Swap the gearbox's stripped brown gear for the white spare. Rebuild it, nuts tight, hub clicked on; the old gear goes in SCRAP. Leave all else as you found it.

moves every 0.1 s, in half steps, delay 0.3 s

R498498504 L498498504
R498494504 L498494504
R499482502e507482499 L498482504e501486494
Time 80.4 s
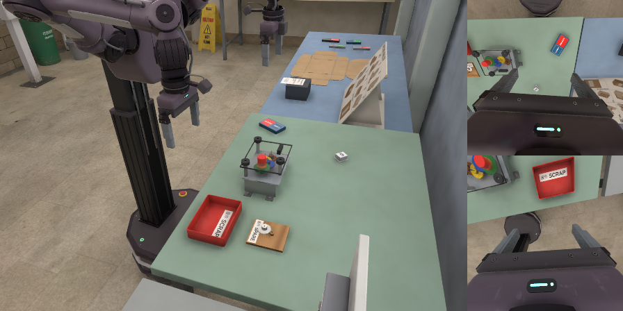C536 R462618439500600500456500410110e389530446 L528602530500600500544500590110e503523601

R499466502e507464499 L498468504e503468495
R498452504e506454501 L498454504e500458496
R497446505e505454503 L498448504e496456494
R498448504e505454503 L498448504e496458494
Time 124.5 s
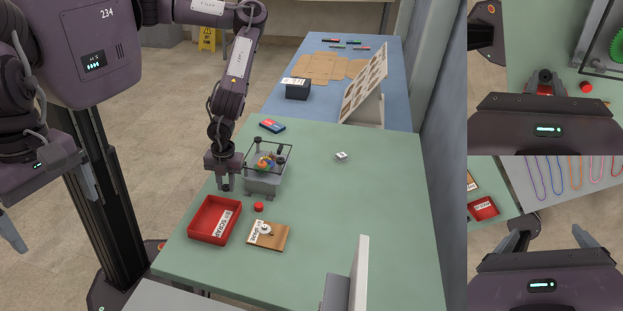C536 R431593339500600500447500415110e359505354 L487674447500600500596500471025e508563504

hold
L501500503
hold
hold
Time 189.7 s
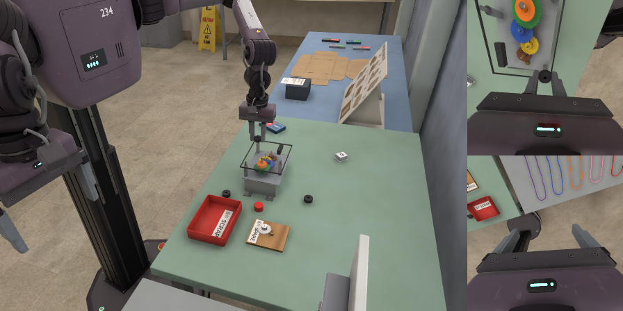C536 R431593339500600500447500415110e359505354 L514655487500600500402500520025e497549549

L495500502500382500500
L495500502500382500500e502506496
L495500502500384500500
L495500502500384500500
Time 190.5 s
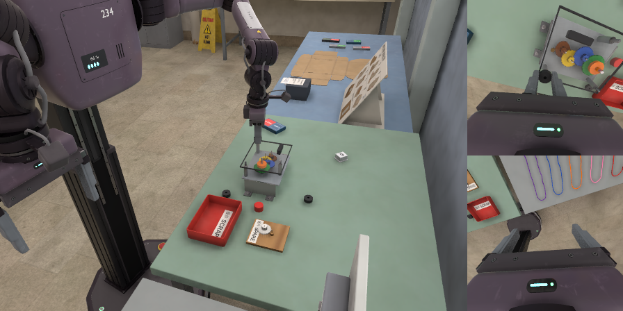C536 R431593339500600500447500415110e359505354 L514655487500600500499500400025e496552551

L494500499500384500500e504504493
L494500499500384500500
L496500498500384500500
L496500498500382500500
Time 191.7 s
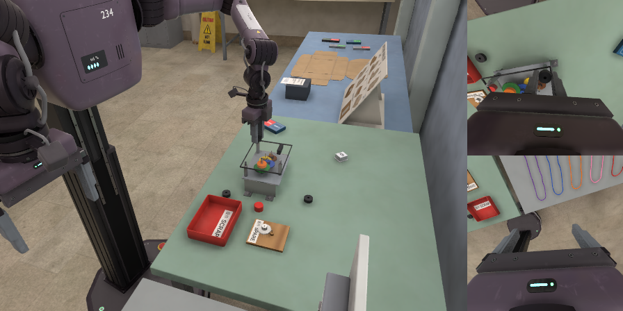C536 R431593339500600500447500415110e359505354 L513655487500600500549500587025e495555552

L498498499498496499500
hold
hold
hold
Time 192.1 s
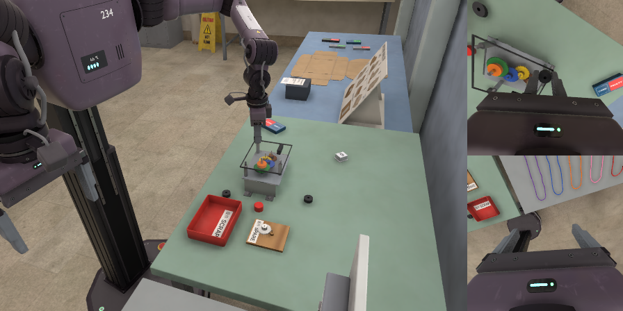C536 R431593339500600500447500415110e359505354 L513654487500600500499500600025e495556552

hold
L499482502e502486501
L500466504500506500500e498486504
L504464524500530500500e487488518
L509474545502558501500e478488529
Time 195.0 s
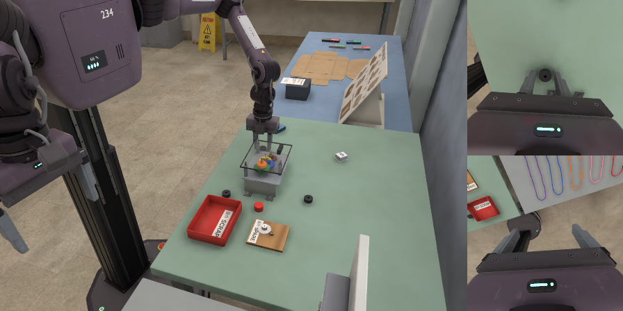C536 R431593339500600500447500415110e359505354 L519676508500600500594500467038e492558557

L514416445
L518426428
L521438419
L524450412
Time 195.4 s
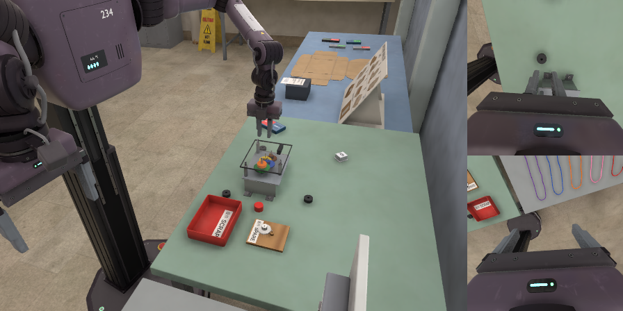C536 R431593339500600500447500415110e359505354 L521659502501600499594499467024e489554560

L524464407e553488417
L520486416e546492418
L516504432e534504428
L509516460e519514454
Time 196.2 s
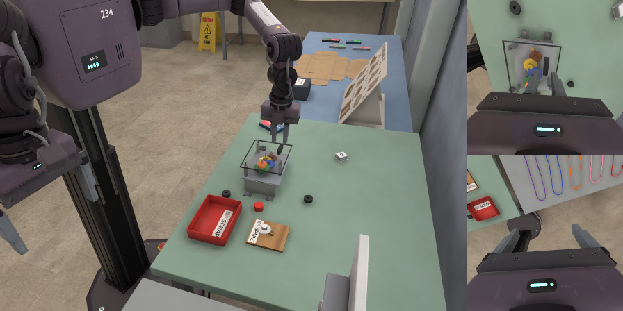C536 R431593338500600500447500415110e359505354 L530648471500600500594500467024e504552536

hold
hold
hold
L499514502
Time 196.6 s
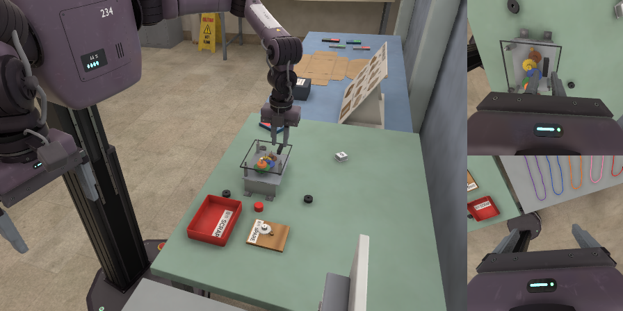C536 R431593339500600500447500415110e359505354 L530649471500600500594500467024e505553535

L499528502
L498530504
L499524502
L497514501
hold
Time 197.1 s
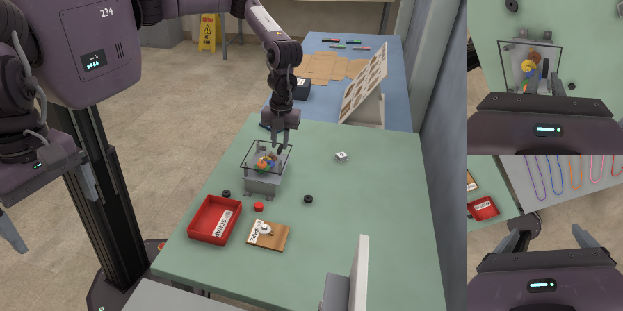C536 R431593339500600500447500415110e359505354 L530652470500600500594500467024e505555534

hold
L498498504500500500476
hold
L499498502
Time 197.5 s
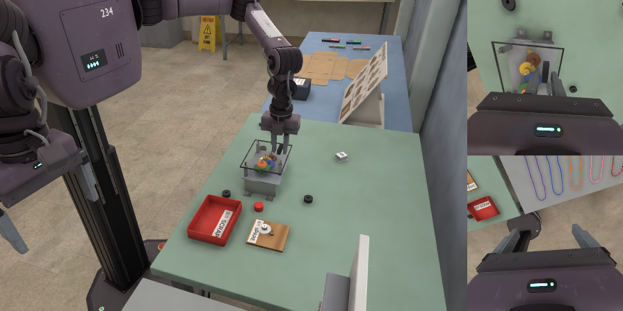C536 R431593339500600500447500415110e359505354 L530656470500600500594500466024e505556533

hold
hold
hold
hold
hold
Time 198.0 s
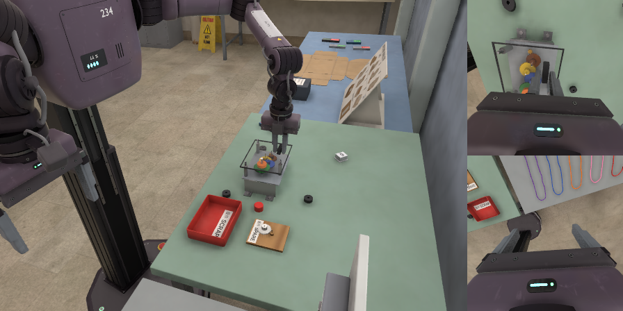C536 R431593339500600500447500415110e359505354 L530656471500600500594500466012e505556534

L497486501
L497472501
L499462502
L503460508
L518464527
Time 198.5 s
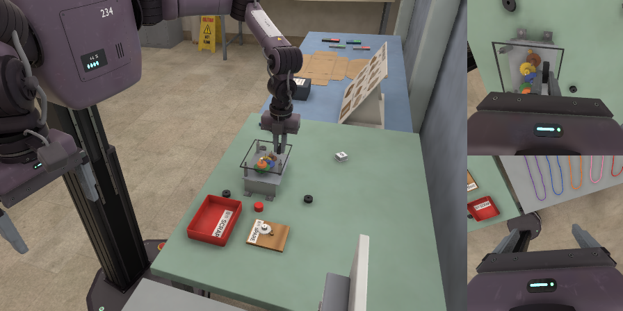C536 R431593339500600500447500415110e359505354 L530655471500600500594500466011e505556534

L536470549
L552488571
L561504582
L562520585
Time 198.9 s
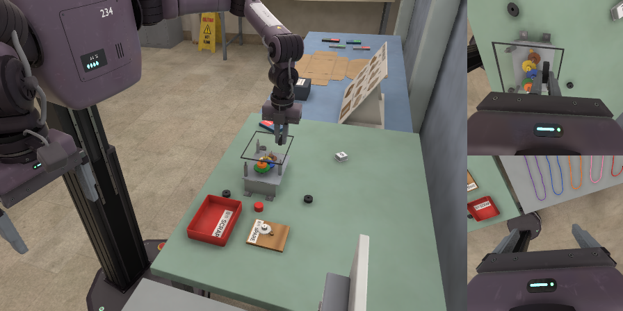C536 R431593339500600500447500415110e359505354 L532647473500600500594500466011e504553537

L561530582e496500507
L558538581
L558544576
L551556573
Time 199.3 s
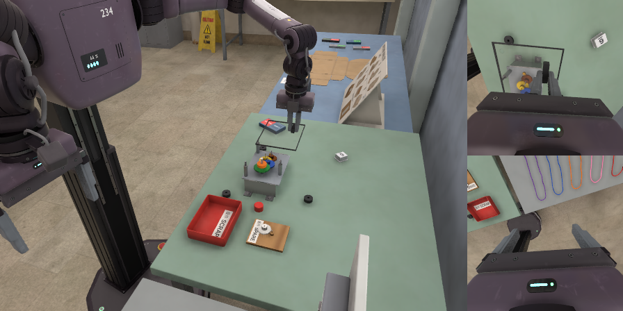C536 R431593339500600500447500415110e359505354 L545648490500600500594500466011e501552544

L546566564
L536572549
L523570534
L512556517
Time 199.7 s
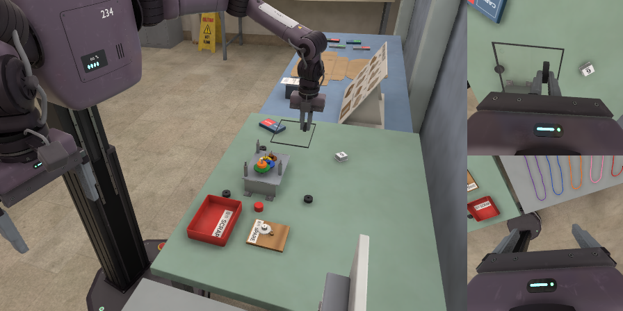C536 R431593339500600500447500415110e359505354 L557658507500600500594500466011e501555542

L502540505
L497526501
L496518500501500498513
hold
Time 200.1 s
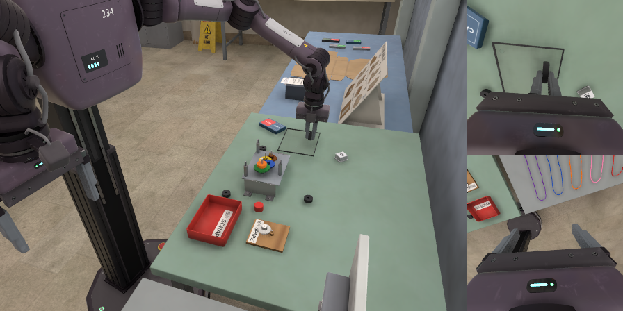C536 R431593339500600500447500415110e359505354 L564673515500600500594500466011e503563535

L497500501
hold
hold
hold
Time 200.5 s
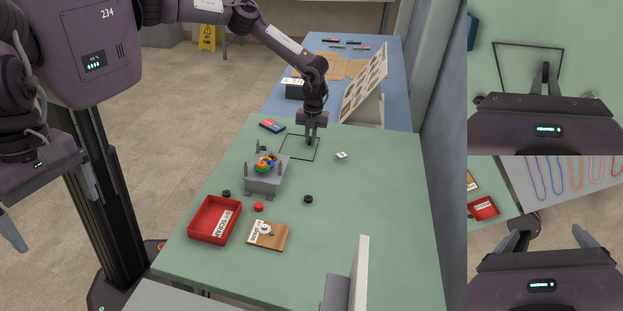C536 R431593339500600500447500415110e359505354 L564678515500600500594500466011e504566533

hold
hold
L497478501
L495458497
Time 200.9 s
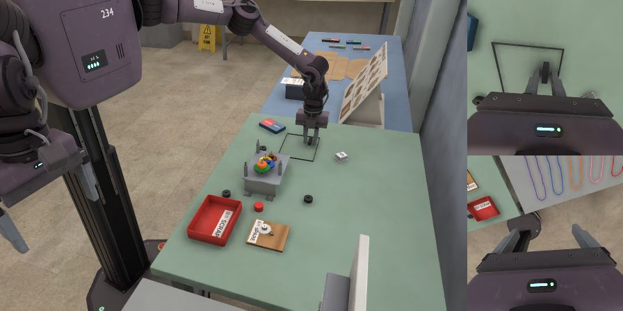C536 R431593339500600500447500415110e359505354 L564678515500600500594500466024e504566532

L484438483
L469428469
L452430449e495460529
L438442435
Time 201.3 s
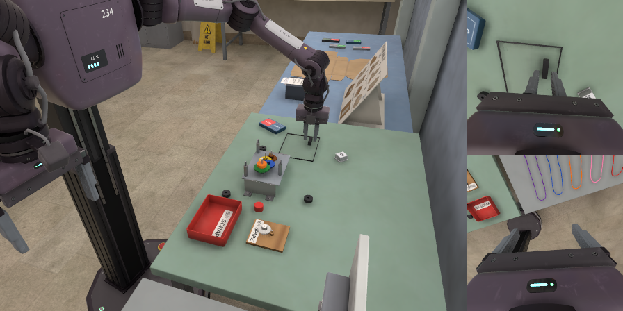C536 R431593339500600500447500415110e359505354 L563673514501600500594500466024e503564535

L430452425
L430460422
L429466419499500502500
L428470421
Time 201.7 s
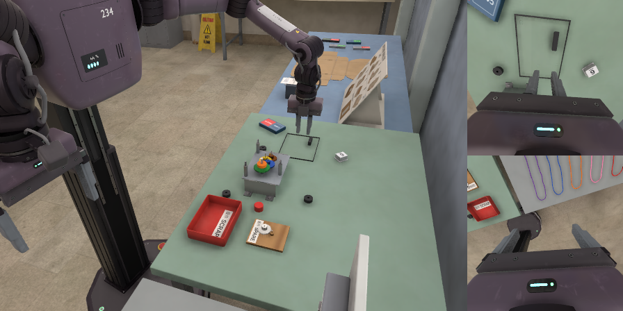C536 R431593339500600500447500415110e359505354 L553659502501600500594499466024e501555543

L427474418
L427478418e520494461
L426482420
L428486421
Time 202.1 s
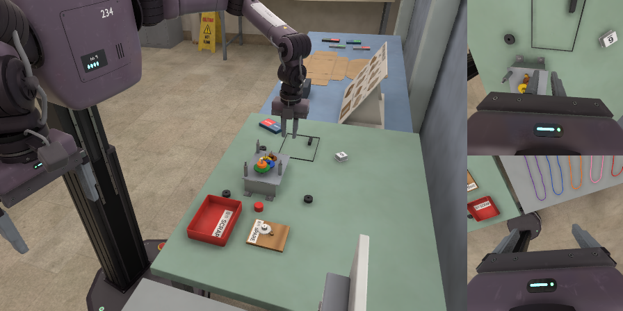C536 R431593339500600500447500415110e359505354 L538651485501600500594499467024e501554543

L435492429
L445498441
L463506459
L478510478
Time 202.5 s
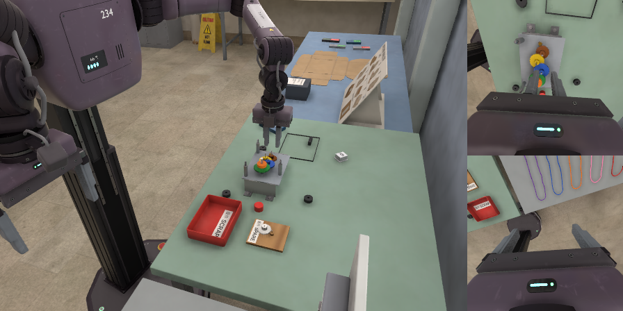C536 R431593339500600500447500415110e359505354 L522648467501600500594499466024e505553535

L490506493
L496502500
hold
hold
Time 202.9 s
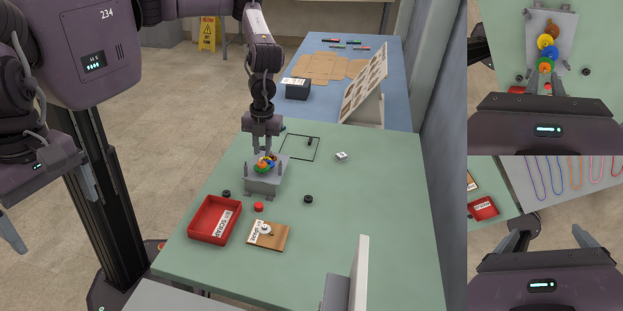C536 R431593339500600500447500415110e359505354 L515649459500600500594500466024e507555528

hold
hold
L501498503
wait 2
L499500502
hold
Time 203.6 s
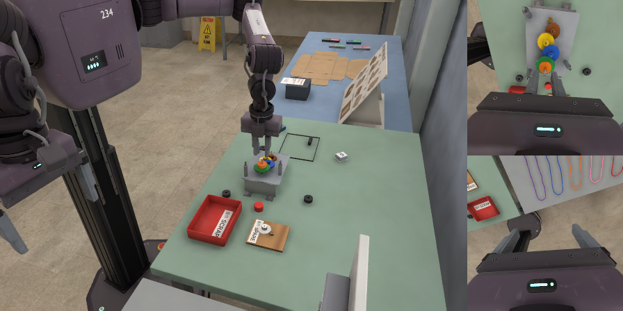C536 R431593339500600500447500415110e359505354 L515650459500600500594500466024e507556528

hold
L499516502
L498532504
L498534504
L499526502
L499514502
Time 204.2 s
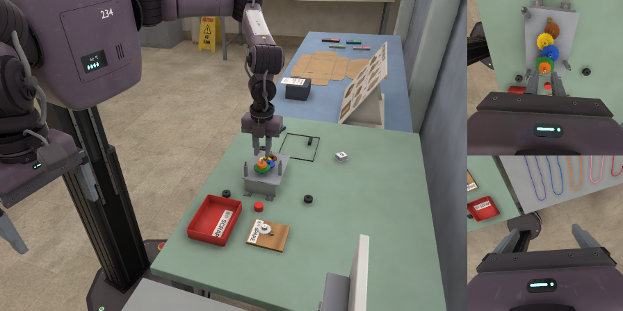C536 R431593339500600500447500415110e359505354 L515651459500600500594500466024e507556527

hold
hold
L497498501500500500476
hold
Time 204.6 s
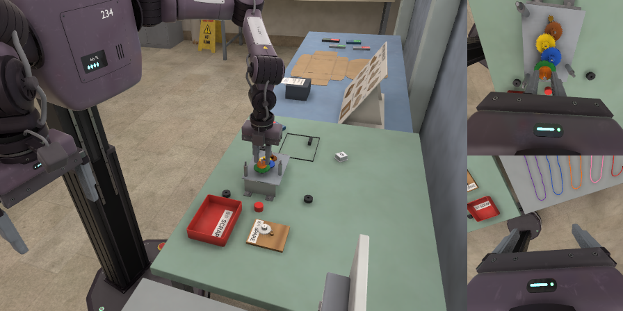C536 R431593339500600500447500415110e359505354 L515657459500600500594500466024e507559526

hold
hold
hold
hold
hold
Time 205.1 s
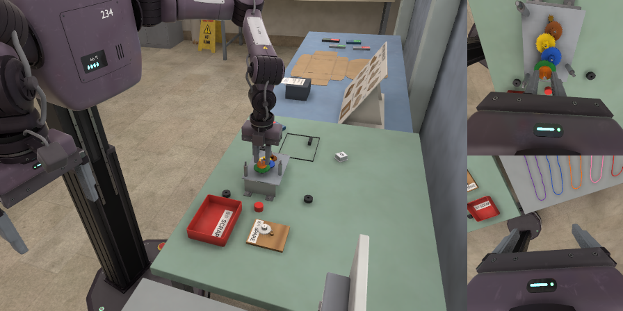C536 R431593339500600500447500415110e359505354 L515657459500600500594500466017e507559526

hold
L499482502
L500466500
L506456487e505476489
L514456471
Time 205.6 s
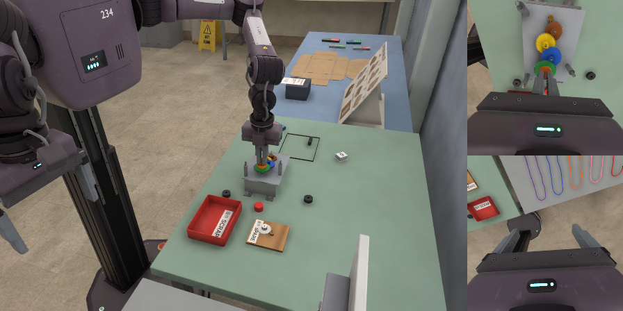C536 R431593339500600500447500415110e359505354 L515657459500600500594500466006e507559526

L531470446
L542492425e513492412
L546518418e508494394
L545536420e499508399
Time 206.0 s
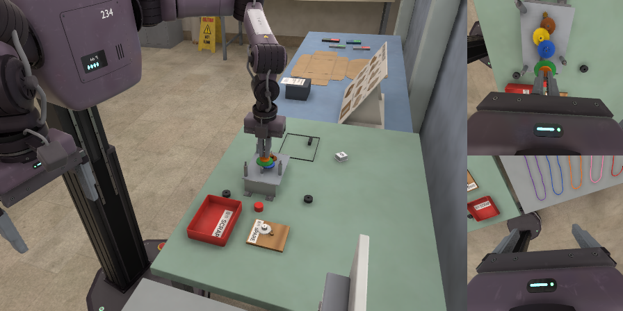C536 R431593339500600500447500415110e359505354 L518648454500600500594500466006e508555524

L540556429e490532403
L534568441e482542406
L522572460
L513572478
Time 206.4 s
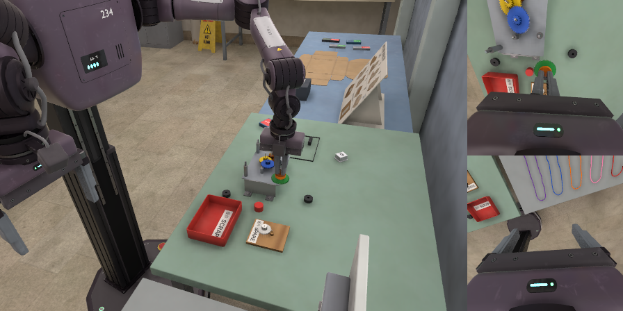C536 R431593338500600500447500415110e359505354 L528653436500600500594501466006e509554504

L506558492
L502540501
L500526504
L497518505500500500518
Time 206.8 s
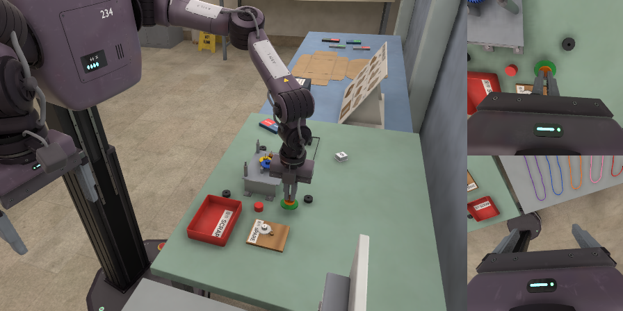C536 R431593338500600500447500415110e359505354 L533669427500600500594500466006e505563488

L499508502
hold
L498500504
hold
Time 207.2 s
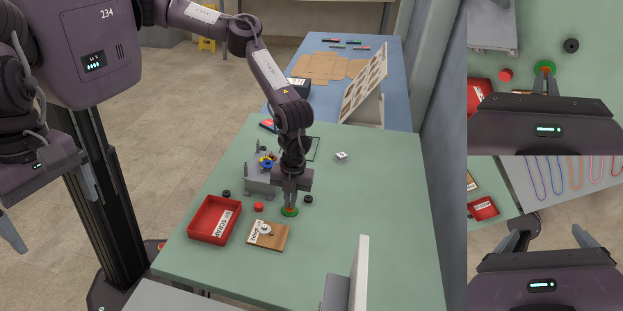C536 R431593339500600500447500415110e359505354 L533674427500600500594500466006e503568485

hold
hold
hold
hold
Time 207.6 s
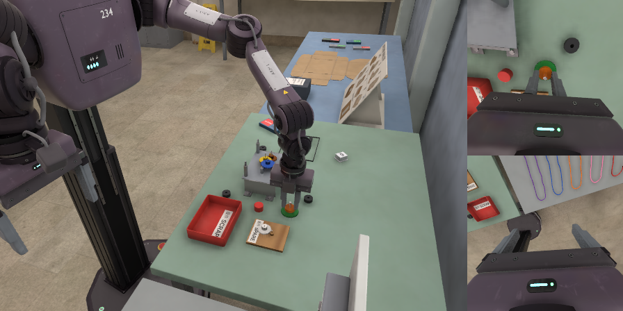C536 R431593339500600500447500415110e359505354 L533675427500600500594500466024e503568485

hold
L497498505
hold
L498498504
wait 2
L498480504
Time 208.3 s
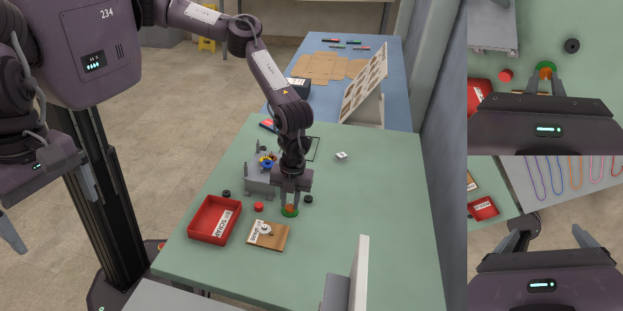C536 R431593339500600500447500415110e359505354 L533675428500600500594500466024e503568485

L497460505
L495436513
L491422527
L485418548
L476426571e518456585
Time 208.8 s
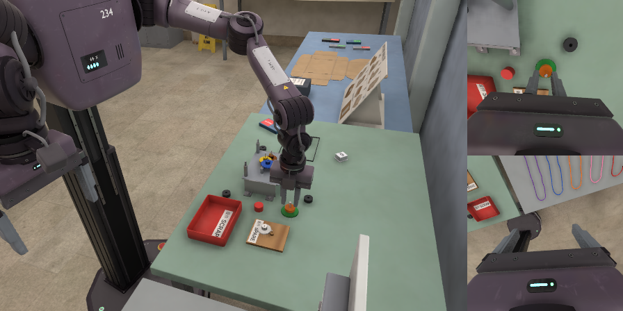C536 R431593338500600500447500415110e359505354 L533670427500600500594500466024e505565487

L470440586e510462595
L467454593e502472595
L467472597e494482591
L468492594
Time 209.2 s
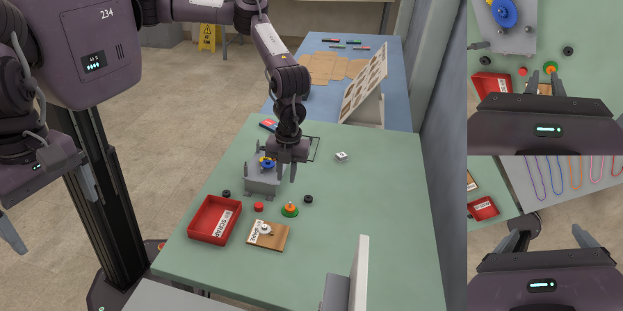C536 R431593339500600500447500415110e359506354 L530654437501600500594499466024e509556503

L471518580
L477534558
L488536532
L496528512
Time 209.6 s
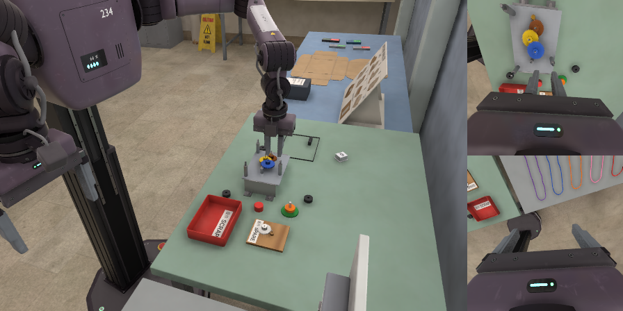C536 R431593339500600500447500415110e359505354 L523647457501600500594499466024e508551524

L498514504
L497504501
hold
hold
